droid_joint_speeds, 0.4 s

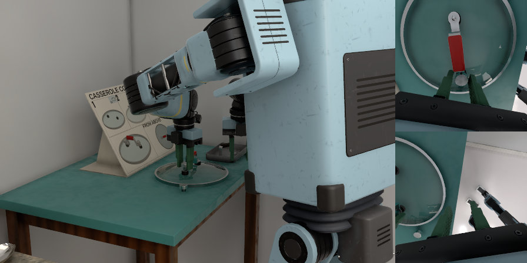R joints 56 29 -71 109 55 -98 -67, 361 -109 82, 1 -1 -100, -66 -75 0, 38. L joints 74 7 -89 66 70 -78 -21, 483 16 51, 0 -1 -100, -99 -16 0, 31. Torso joints 519. Base. Camera -700 906 528, 76 -60 -24, -62 -78 0

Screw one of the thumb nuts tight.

[0.00, 0.00, 0.00, 0.00, 0.00, 0.00, 0.00, 0.66, -0.10, 0.00, 0.17, 0.00, -0.15, -0.09, 2.00, 0.72, 0.000, 0.000, 0.000, 0.000]
